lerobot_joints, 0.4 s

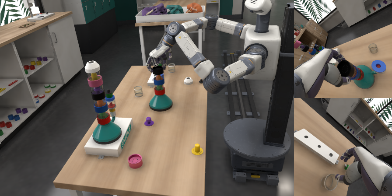R joints 103 18 -95 80 -108 68 -125, 661 0 105, 0 0 -100, 98 20 0, 52, tips 15 13 124, 24 80 126, 7 80 126, -10 40 66, -22 39 59. L joints 87 64 -48 97 59 -108 47, 546 449 231, 0 0 -100, -86 -51 0, 53, tips 16 -13 125, 24 -81 125, 6 -81 125, -10 -43 56, -22 -42 51. Torso joints 435. Camera 95 1601 756, 37 -79 -49, -93 -37 -10
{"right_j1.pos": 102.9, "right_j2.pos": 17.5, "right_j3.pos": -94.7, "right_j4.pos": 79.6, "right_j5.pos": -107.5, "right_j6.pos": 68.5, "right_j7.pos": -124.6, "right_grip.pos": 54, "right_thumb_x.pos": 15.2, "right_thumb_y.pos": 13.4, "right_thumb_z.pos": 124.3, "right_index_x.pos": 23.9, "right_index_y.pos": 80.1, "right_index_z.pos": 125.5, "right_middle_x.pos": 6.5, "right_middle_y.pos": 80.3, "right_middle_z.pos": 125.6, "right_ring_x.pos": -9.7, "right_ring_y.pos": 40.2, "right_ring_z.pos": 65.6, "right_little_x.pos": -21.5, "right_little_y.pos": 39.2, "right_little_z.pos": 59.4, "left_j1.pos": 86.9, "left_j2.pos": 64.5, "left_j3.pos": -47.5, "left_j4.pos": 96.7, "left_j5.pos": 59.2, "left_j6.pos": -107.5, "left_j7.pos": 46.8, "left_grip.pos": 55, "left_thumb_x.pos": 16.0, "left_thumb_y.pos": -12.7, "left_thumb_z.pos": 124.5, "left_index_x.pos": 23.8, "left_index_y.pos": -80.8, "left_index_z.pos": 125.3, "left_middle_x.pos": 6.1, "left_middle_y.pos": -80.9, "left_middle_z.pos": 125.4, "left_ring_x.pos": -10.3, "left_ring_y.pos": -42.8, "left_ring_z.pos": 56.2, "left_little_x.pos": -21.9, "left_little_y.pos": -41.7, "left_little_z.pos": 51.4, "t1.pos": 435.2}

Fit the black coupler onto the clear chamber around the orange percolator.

{"right_j1.pos": 102.9, "right_j2.pos": 17.6, "right_j3.pos": -94.7, "right_j4.pos": 79.6, "right_j5.pos": -107.5, "right_j6.pos": 68.5, "right_j7.pos": -124.6, "right_grip.pos": 54, "right_thumb_x.pos": 15.1, "right_thumb_y.pos": 13.7, "right_thumb_z.pos": 124.3, "right_index_x.pos": 23.9, "right_index_y.pos": 80.7, "right_index_z.pos": 125.4, "right_middle_x.pos": 6.6, "right_middle_y.pos": 80.1, "right_middle_z.pos": 125.6, "right_ring_x.pos": -9.7, "right_ring_y.pos": 40.3, "right_ring_z.pos": 65.1, "right_little_x.pos": -21.4, "right_little_y.pos": 38.8, "right_little_z.pos": 59.5, "left_j1.pos": 86.8, "left_j2.pos": 64.5, "left_j3.pos": -47.5, "left_j4.pos": 96.7, "left_j5.pos": 59.2, "left_j6.pos": -107.5, "left_j7.pos": 46.8, "left_grip.pos": 65, "left_thumb_x.pos": 14.7, "left_thumb_y.pos": -8.0, "left_thumb_z.pos": 124.6, "left_index_x.pos": 24.0, "left_index_y.pos": -85.4, "left_index_z.pos": 125.4, "left_middle_x.pos": 6.1, "left_middle_y.pos": -86.6, "left_middle_z.pos": 125.5, "left_ring_x.pos": -10.6, "left_ring_y.pos": -42.4, "left_ring_z.pos": 55.7, "left_little_x.pos": -21.2, "left_little_y.pos": -40.8, "left_little_z.pos": 52.2, "t1.pos": 435.1}
